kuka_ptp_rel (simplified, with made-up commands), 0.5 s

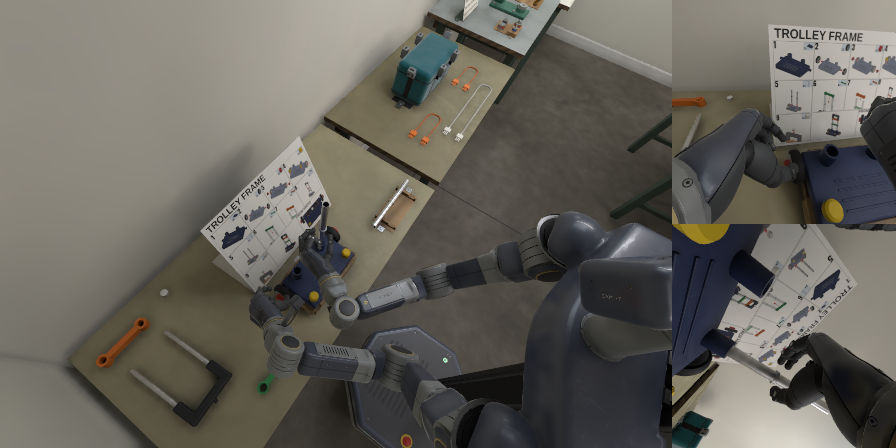R joints -30 34 -28 67 -71 -89 -6, 558 -41 191, 36 -93 -7, 93 37 -2, 35, tips 15 22 125, 23 71 125, 6 72 126, -10 40 65, -22 40 58. L joints -31 31 57 95 17 -82 -2, 562 151 130, 11 -63 -77, -98 -18 0, 24, tips 15 -20 124, 15 -74 125, 6 -44 74, -10 -40 66, -22 -39 60. Torso joints 522. Base. Camera 345 329 1016, 21 -45 -87, -81 -57 10

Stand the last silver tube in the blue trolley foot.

R: PTP_REL {A1 -1.12, A2 0.67, A3 -0.10, A4 -0.85, A5 0.18, A6 -0.99, A7 0.31}
R: GRIP(35.2)
R: SET_index({index_x 1.0, index_y -0.8, index_z 0.0})
R: SET_ring({ring_x 0.0, ring_y -0.1, ring_z 1.2})
R: SET_little({little_x 0.5, little_y -0.4, little_z 1.1})
L: GRIP(23.2)
